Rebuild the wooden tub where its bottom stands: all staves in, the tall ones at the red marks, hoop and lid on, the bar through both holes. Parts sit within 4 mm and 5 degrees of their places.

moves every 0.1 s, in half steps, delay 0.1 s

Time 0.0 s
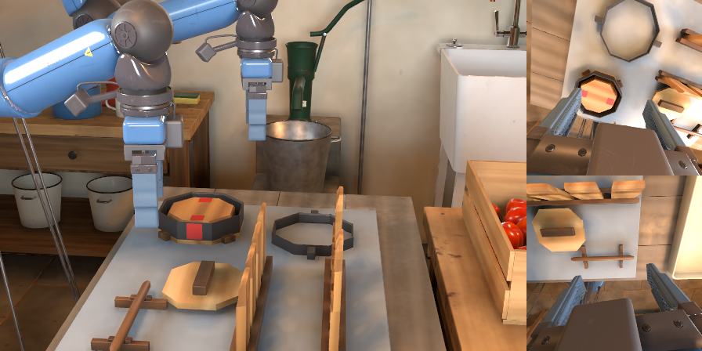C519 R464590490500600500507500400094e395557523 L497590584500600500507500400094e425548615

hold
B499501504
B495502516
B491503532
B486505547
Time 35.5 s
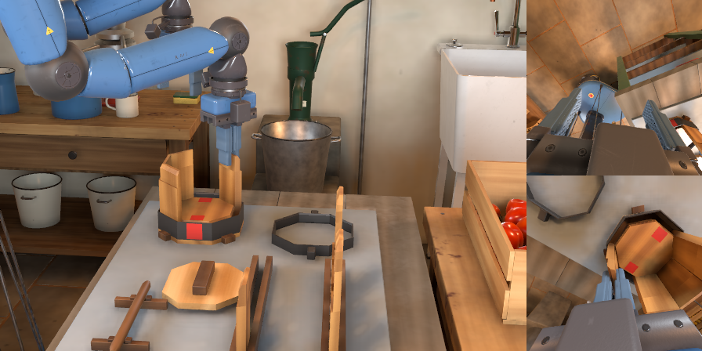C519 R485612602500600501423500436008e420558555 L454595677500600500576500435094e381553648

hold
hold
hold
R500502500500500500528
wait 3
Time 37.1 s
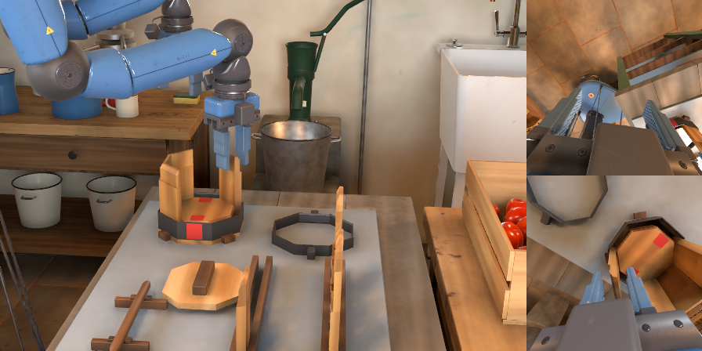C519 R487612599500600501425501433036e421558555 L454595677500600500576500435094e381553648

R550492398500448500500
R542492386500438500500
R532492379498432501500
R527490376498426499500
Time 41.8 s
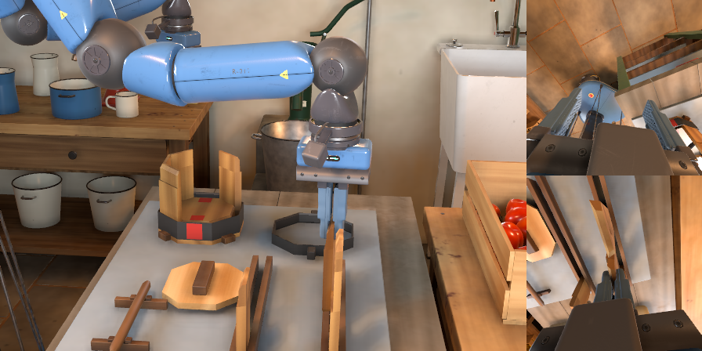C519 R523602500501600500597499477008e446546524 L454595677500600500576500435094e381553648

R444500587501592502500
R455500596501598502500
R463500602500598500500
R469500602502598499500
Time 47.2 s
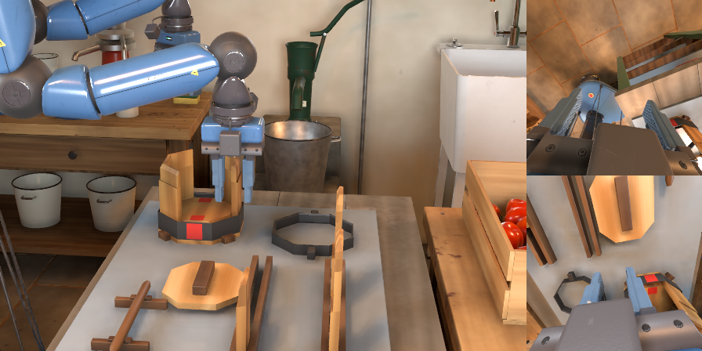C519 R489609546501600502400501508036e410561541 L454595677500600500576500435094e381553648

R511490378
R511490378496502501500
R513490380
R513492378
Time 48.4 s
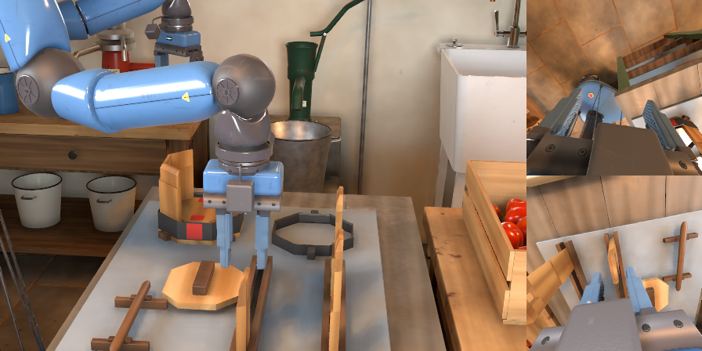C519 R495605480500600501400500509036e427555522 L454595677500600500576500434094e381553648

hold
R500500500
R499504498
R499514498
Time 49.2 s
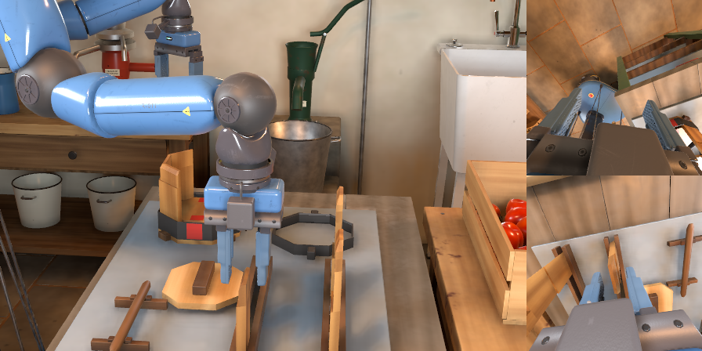C519 R495611480500600500401500510036e427555522 L454595677500600500576500434094e381553648

R500514500
hold
hold
hold
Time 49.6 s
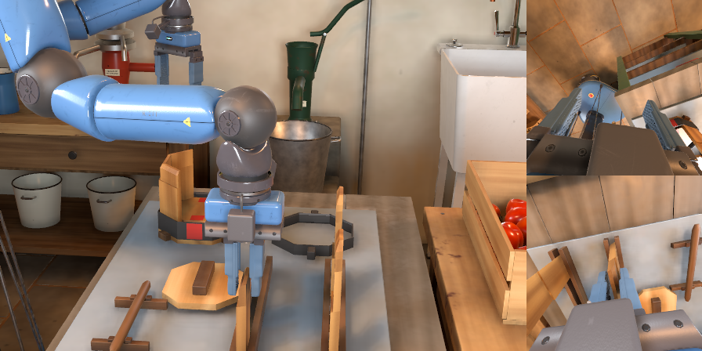C519 R495614480500600499401500510012e426555522 L454595677500600500576500435094e381553648

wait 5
R498498499
hold
hold
R500486500
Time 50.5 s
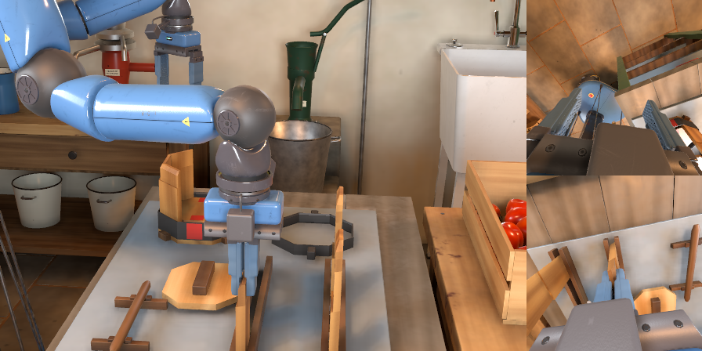C519 R495614480500600499401500510008e426555522 L454595677500600500576500435094e381553648

R500472500
R500456500
R499446504500496500500
R495454520500486500500
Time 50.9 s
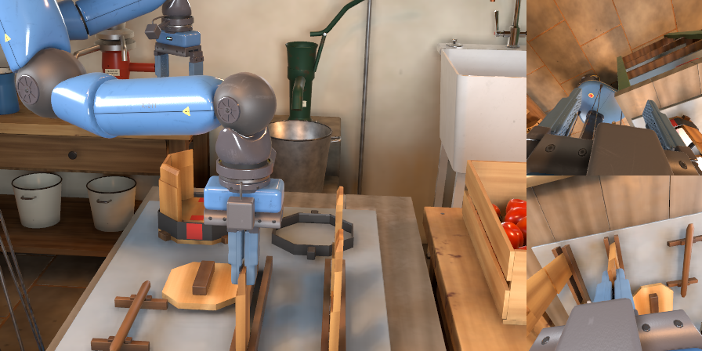C519 R495609480500600499401500510008e426555522 L454595677500600500576500435094e381553648

R493470541500472500500
R490486574500450500500
R487494599501432502500
R485498615501420502500
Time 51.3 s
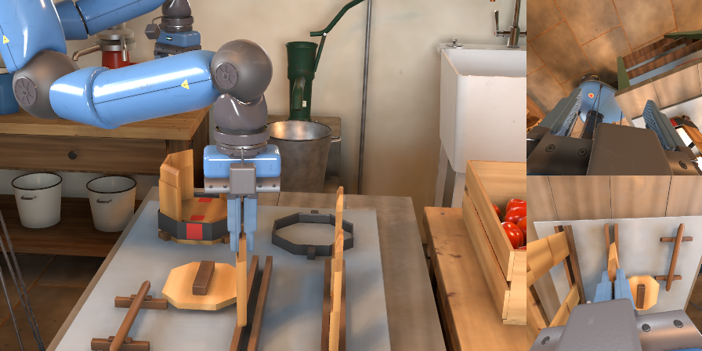C519 R493602489500600499401500488008e423557526 L454595677500600500576500435094e381553648

R485500621502416501500
R483500623502416499500
R483500623502416499500
R483500623502414501500
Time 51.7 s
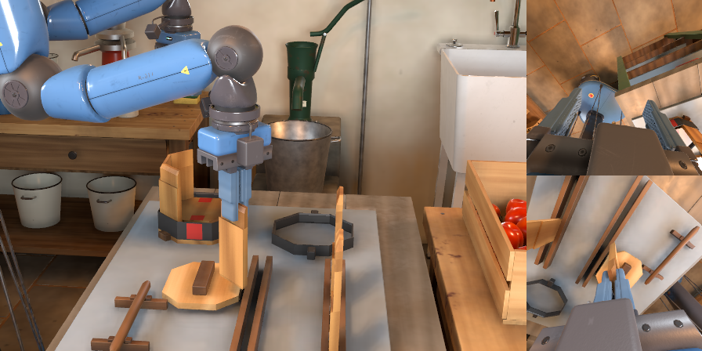C519 R490601516500600499427500432008e414560535 L454595678500600500576500435094e381553648

R485500623502414501500
R485500623502414499500
R485500623500414500500
R485500623500414500500
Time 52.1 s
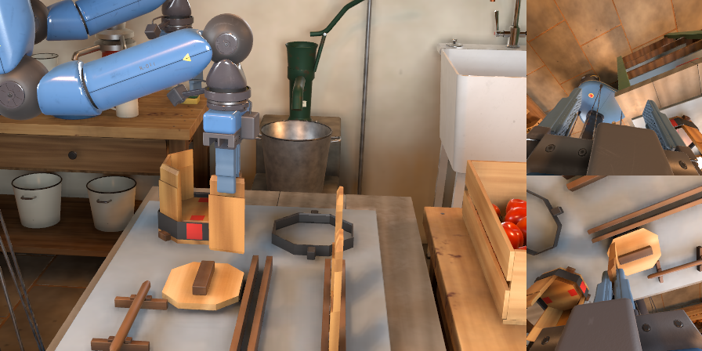C519 R487601542500600499483499401008e409561540 L454595677500600500576500434094e381553648

R485500623502416501500
R486500612502424501500
R490498595502436499500
R494498566502454499500
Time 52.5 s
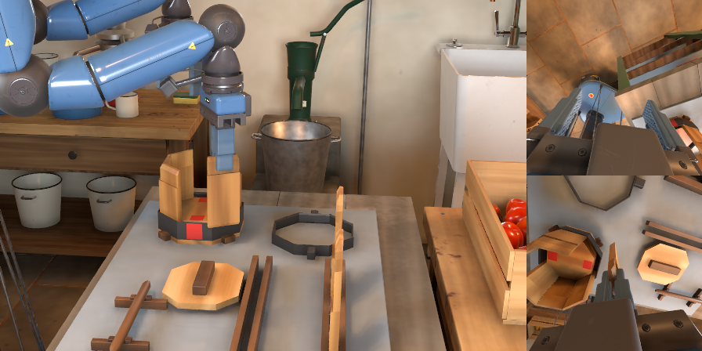C519 R483602568500600499544499410008e410561544 L454595677500600500576500435094e381553648

R496500538502474499500
R498500515500490500500
hold
hold
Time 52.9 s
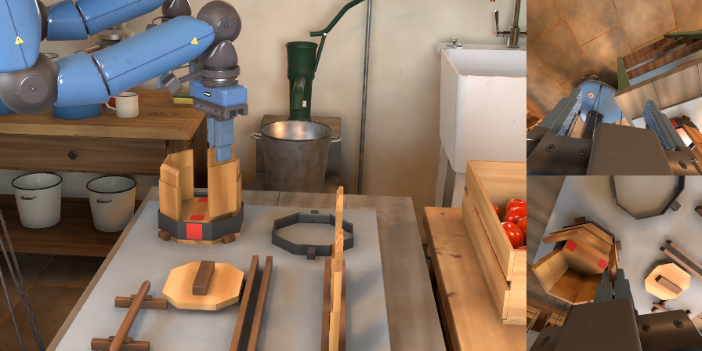C519 R482602578500600499564499423008e411561546 L454595677500600500576500434094e381553648

hold
R503502503502500499500
R504504507
R502508506
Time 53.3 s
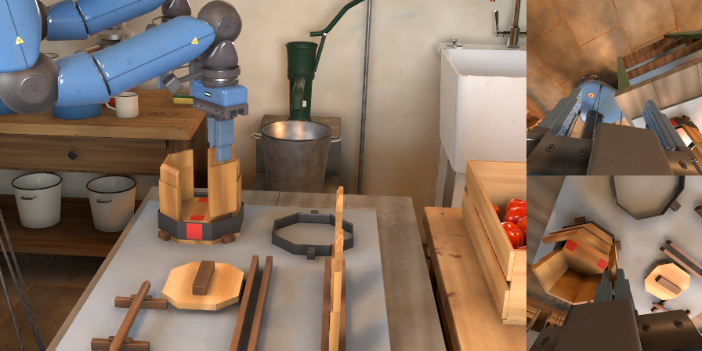C519 R482602578501600500564500423008e411561546 L454595677500600500576500435094e381553648

R501514502
R500522500
R500530500
R498534501
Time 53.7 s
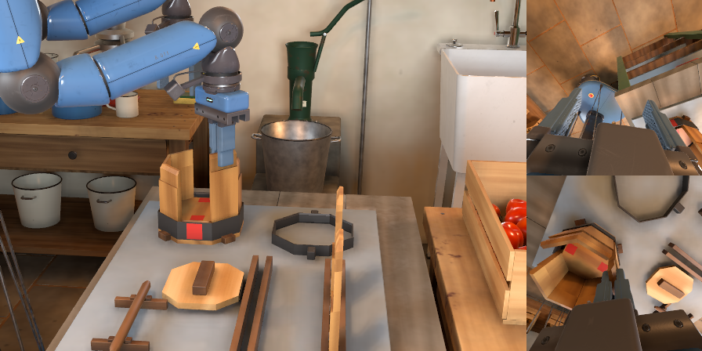C519 R483605579501600500564500423008e411561546 L454595677500600500576500435094e381553648

R500532500
R500524500
R500514500
hold
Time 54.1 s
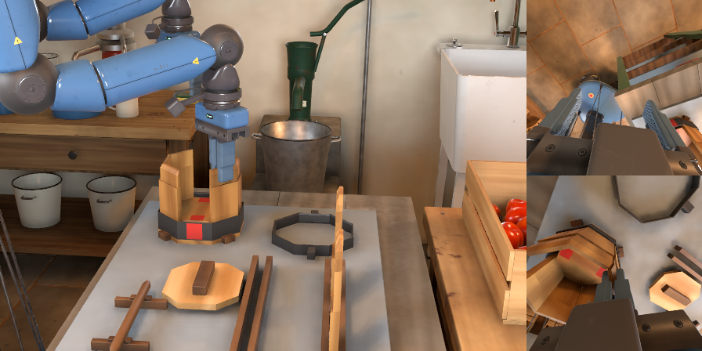C519 R483612579500600500564500423008e410561546 L454595677500600500576500435094e381553648

hold
R500502500500500500528
hold
hold
hold
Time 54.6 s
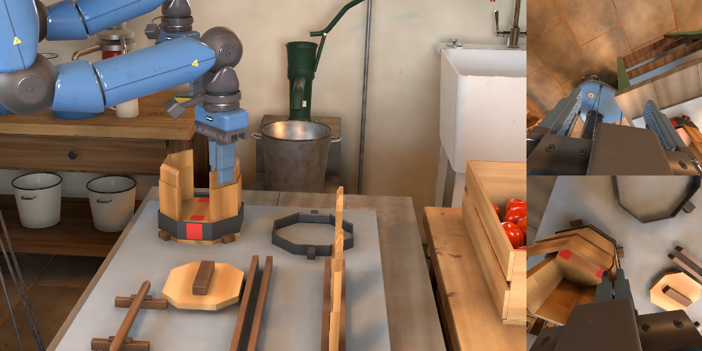C519 R483612579501600500564500423008e410561546 L454595677500600500576500434094e381553648

hold
hold
hold
hold
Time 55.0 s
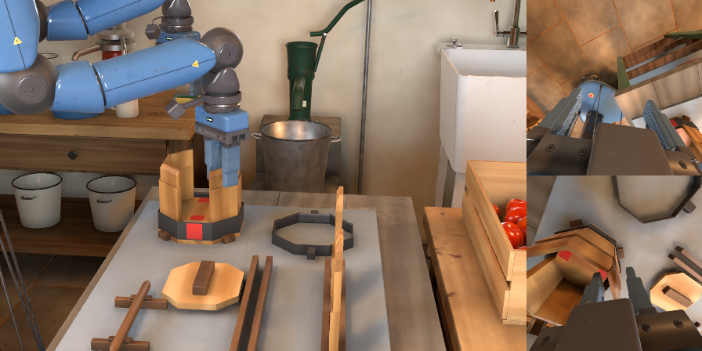C519 R483613579501600500564500423036e410561545 L454595677500600500576500435094e381553648

R490496495500496500500
R477492486500490500500
R463486473500482500500
R455480459500474500500
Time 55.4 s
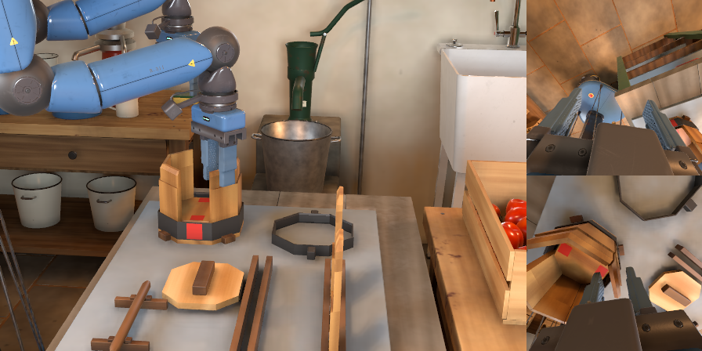C519 R481612578501600500566500425036e408561544 L454595677500600500576500435094e381553648

R470476446500470500500
R499474438500470500500
R535472432500472500500
R566470425499472502500
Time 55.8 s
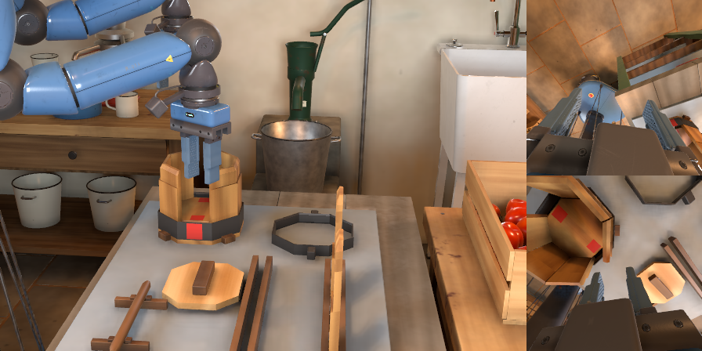C519 R475607567501600501581500441036e400562541 L453595677500600500576500435094e381553648

R585468419498474501500
R592466415498476501500
R594466415498476501500
R595466417498476499500
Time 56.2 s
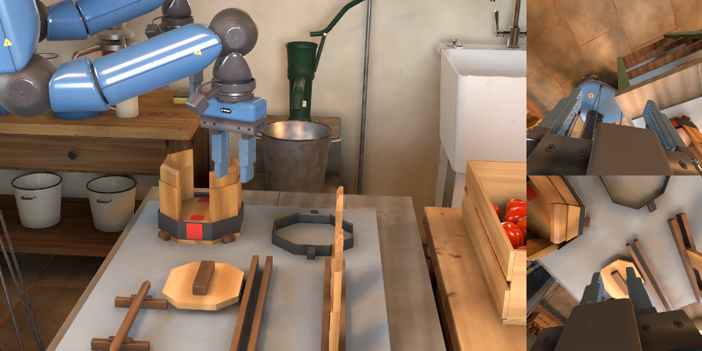C519 R491600550500600501591501458036e414560541 L454596678500600500576500435094e381553648

R593466417498476499500
R593468417500476500500
R591472420500476500500
R586478423498478499500
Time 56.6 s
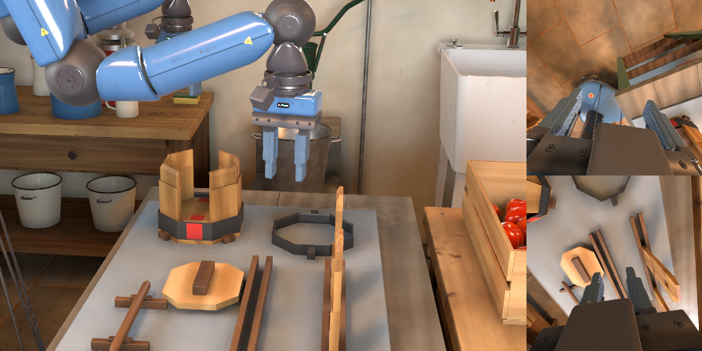C519 R512593531499600501597501476036e435554537 L454595677500600500576500435094e381553648

R570486438498482499500
R548490457499488498500
R526494476499492498500
hold
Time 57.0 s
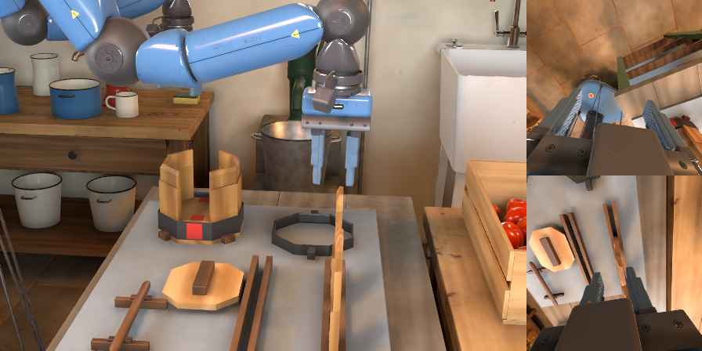C519 R527590518499600500599501489036e449545531 L454595677500600500576500434094e381553648

hold
hold
hold
R502500499
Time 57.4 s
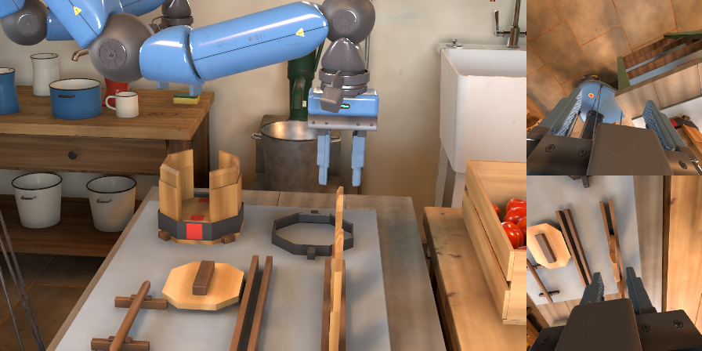C519 R528590517500600500600500491036e450544530 L454595677500600500576500434094e381553648

R502502499
R500516500
R500532500
R500554500
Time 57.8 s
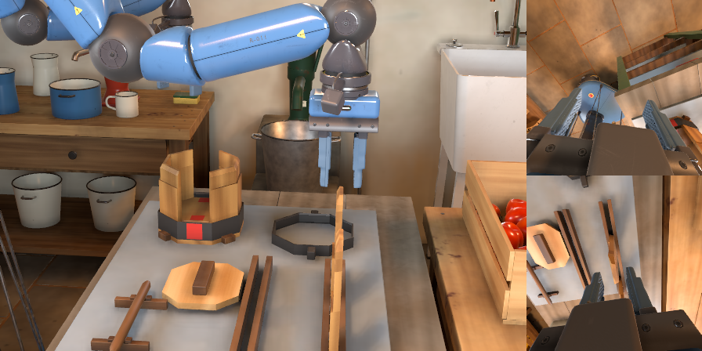C519 R528591516500600500600500491036e450544530 L454595677500600500576500434094e381553648

R502568499
R500568500
R500556500499498498464
R500538500
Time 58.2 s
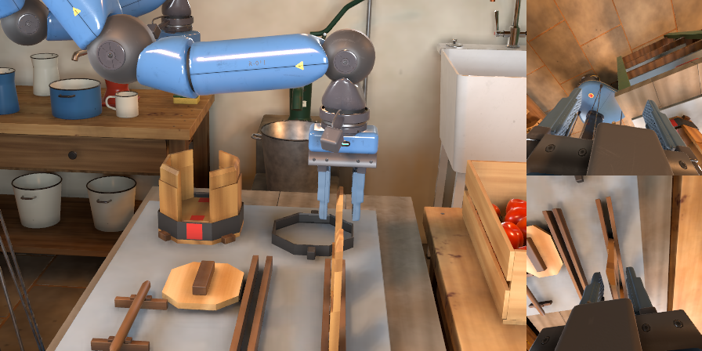C519 R529605516500600500600500491036e450545531 L454595677500600500576500435094e381553648

R500518500500500500500
R500506500
hold
hold
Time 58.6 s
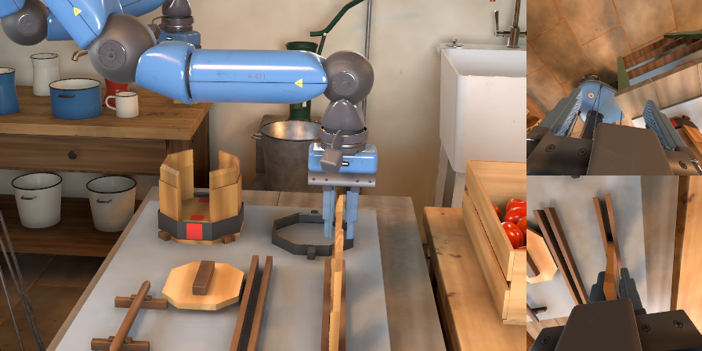C519 R529610516500600500600500491013e450545531 L454595677500600500576500435094e381553648

hold
R500488500
R500474500
R500458500
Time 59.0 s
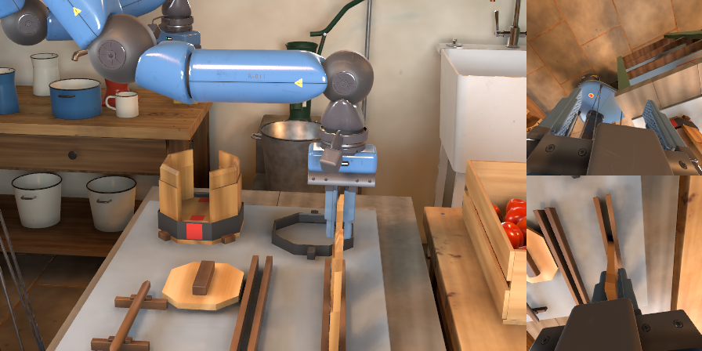C519 R529609516500600500600500491013e450545531 L454595677500600500576500435094e381553648

R499446502
R489452512500492500500
R474468524500480500500
R453484545500464500500
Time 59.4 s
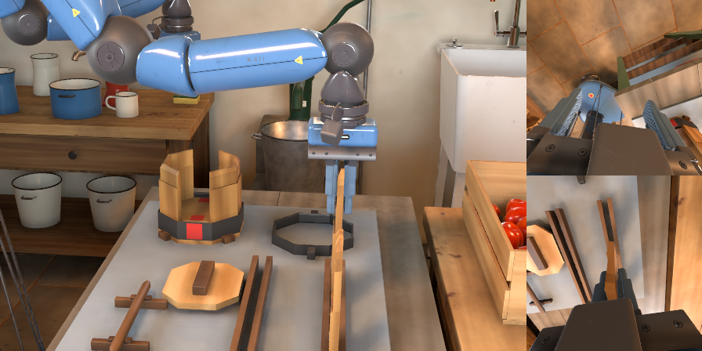C519 R528600517500600500600500494013e449546531 L454595677500600500576500435094e381553648

R433494563500450500500
R419498573500440500500
R412498579501434502500
R411500582501434502500
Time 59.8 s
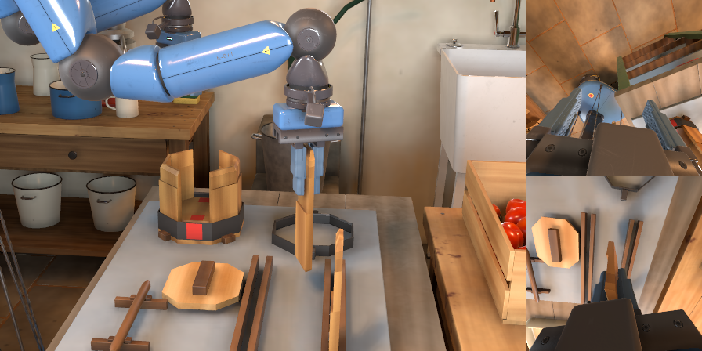C519 R514598530501600500596499529013e436554537 L454595677500600500576500435094e381553648

R413500581501434502500
R413500581501434502500
R413502581501432502500
R413502581502432501500
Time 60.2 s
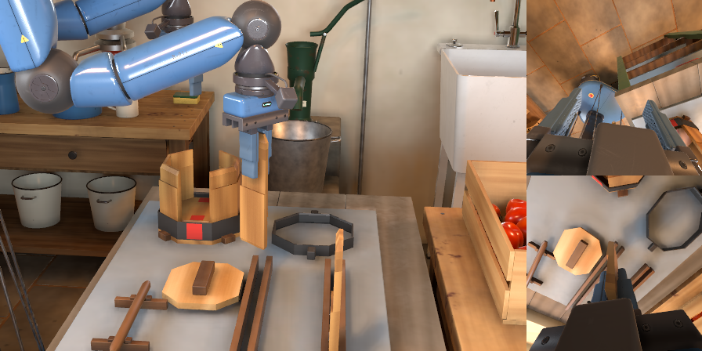C519 R495597548500600499570500571013e418559542 L454595677500600500576500435094e381553648

R413500581502434501500
R421500575500442500500
R435500564500450500500
R457500546502464501500
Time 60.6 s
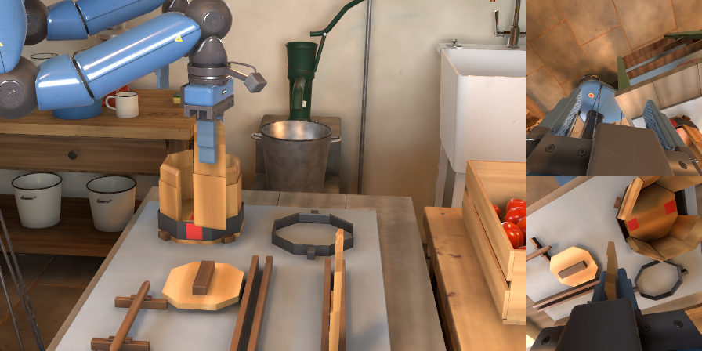C519 R477597565501600499528501596013e404562542 L454595677500600500576500435094e381553648

R477500527502478501500
R491502513
R497500505500498500500
hold
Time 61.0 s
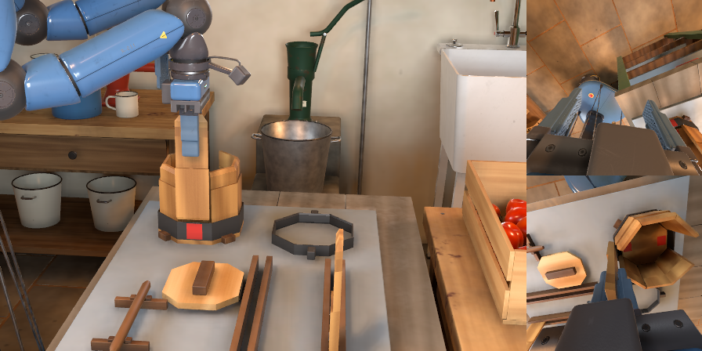C519 R470597572500600500510500600013e400562541 L454595677500600500576500434094e381553648

hold
R502502508
R502504514
R502502514
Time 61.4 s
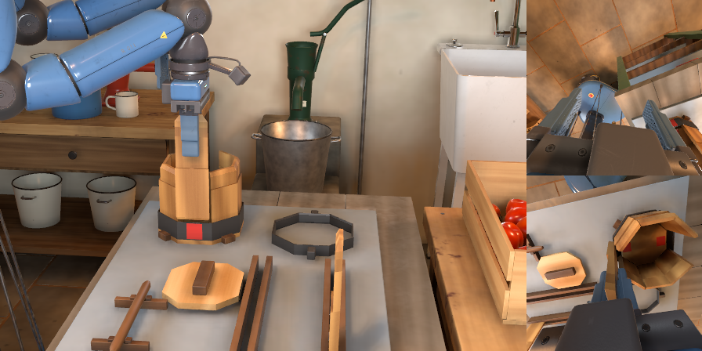C519 R470598573500600500510500600013e401562541 L454595677500600500576500434094e381553648

R501502512
R500504508
R499510504
R501520502
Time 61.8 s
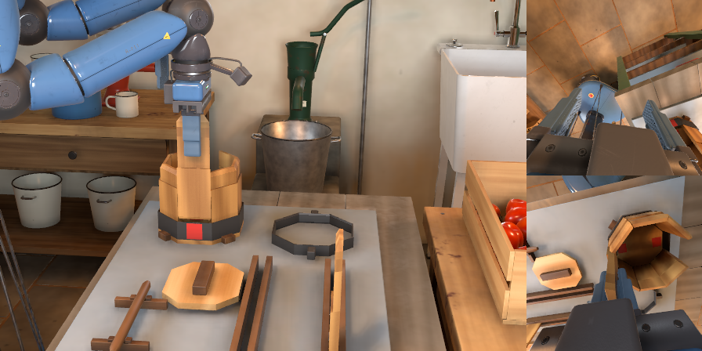C519 R471599575500600500510500600013e402562542 L454595677500600500576500435094e381553648

R500530500499502498500
R499534498
R500534500
R500526500
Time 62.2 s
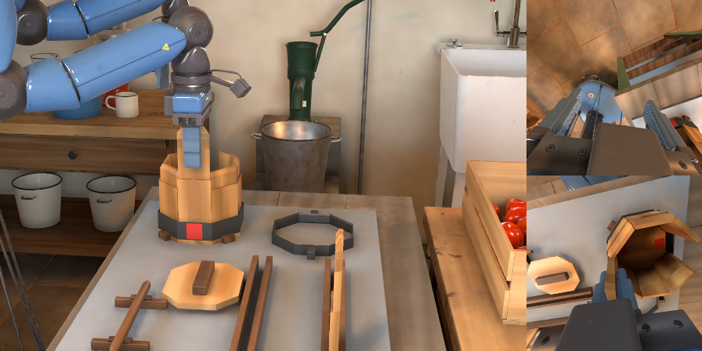C519 R471605576501600500511500599013e400562541 L454595677500600500576500435094e381553648

R500516500
hold
hold
R500504500500500500523
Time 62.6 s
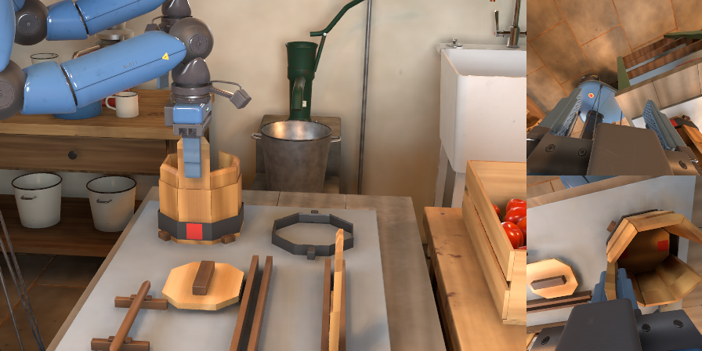C519 R471608576501600500511500599013e400562541 L454595677500600500576500434094e381553648

hold
hold
hold
hold
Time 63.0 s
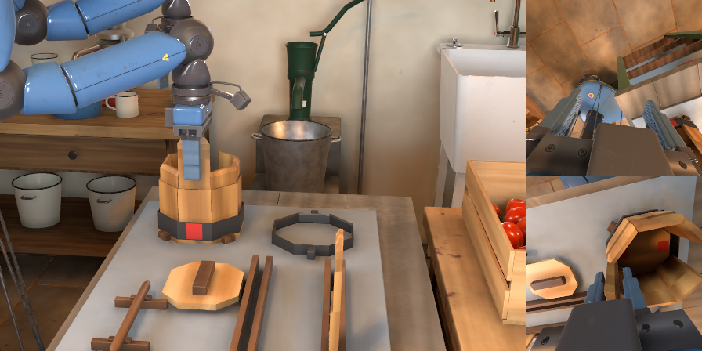C519 R471609576501600500511500599034e400562541 L454595677500600500576500435094e381553648

hold
R500496500
R509488502500502500500
R521478502500504500500
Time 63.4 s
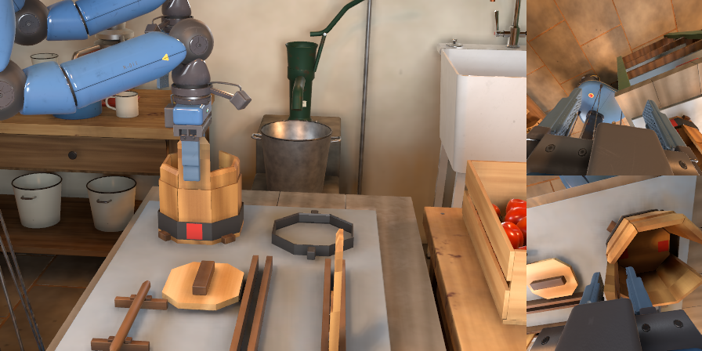C519 R471608576501600500511500599036e400562541 L454595677500600500576500435094e381553648

R541468497500514500500
R559466487500524500500
R565470465500532500500
R565476442500540500500
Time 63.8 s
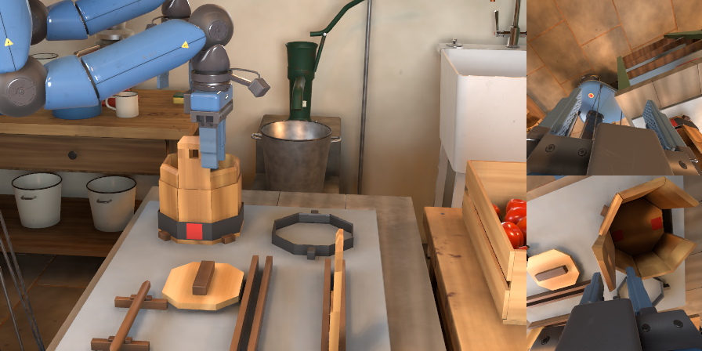C519 R481602574501600500524500597036e407561544 L454595678500600500576500435094e381553648

R559482416500544500500
R552484398500546500500
R547486389500546500500
R546488385498546501500
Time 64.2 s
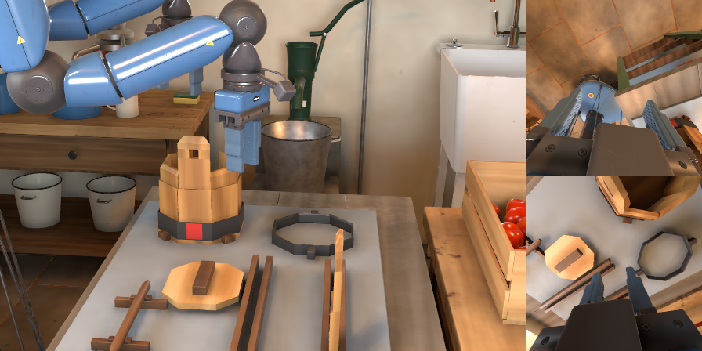C519 R494598555500600500555500584036e416560543 L454595677500600500576500434094e381553648

R546488383498546501500
R546488385498546499500
R546486385498548499500
R546486385500548500500
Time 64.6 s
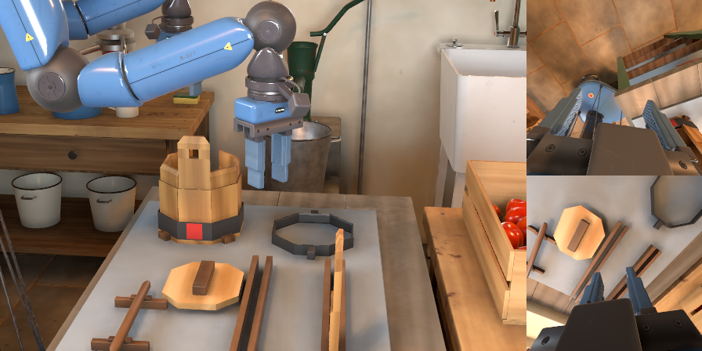C519 R504595529500600500580500560036e425558538 L454595677500600500576500435094e381553648

R546486385500546500500
R547486387498546499500
R547486387498546499500
R547488389500546500500
